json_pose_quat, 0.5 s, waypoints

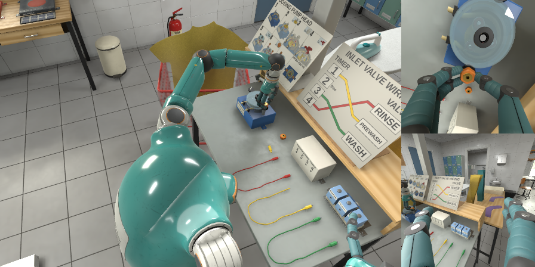R 376 -366 427, 88 47 -7, 48 -88 4, 126, tips 0 -75 146, 12 74 147, -12 74 147. L 529 364 139, 0 0 -100, 95 32 0, 18, tips 0 18 145, 12 -18 146, -12 -16 146. Base. Camera -79 -435 1050, 21 61 -76, 94 -34 -1
{"right": {"position": [0.376, -0.366, 0.427], "rotation": [0.153, -0.706, -0.193, -0.664], "gripper": 0.126, "thumb": [0.000, -0.075, 0.146], "index": [0.012, 0.074, 0.147], "middle": [-0.012, 0.074, 0.147]}, "left": {"position": [0.529, 0.364, 0.139], "rotation": [0.003, -0.585, -0.811, -0.001], "gripper": 0.018, "thumb": [0.000, 0.018, 0.145], "index": [0.012, -0.018, 0.146], "middle": [-0.012, -0.016, 0.146]}, "base": [0.000, 0.000, 0.000]}

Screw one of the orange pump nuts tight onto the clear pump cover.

{"left": {"position": [0.528, 0.362, 0.139], "rotation": [0.002, -0.923, -0.385, -0.001], "gripper": 0.003, "thumb": [0.000, 0.005, 0.139], "index": [0.012, -0.007, 0.142], "middle": [-0.012, -0.005, 0.142]}}
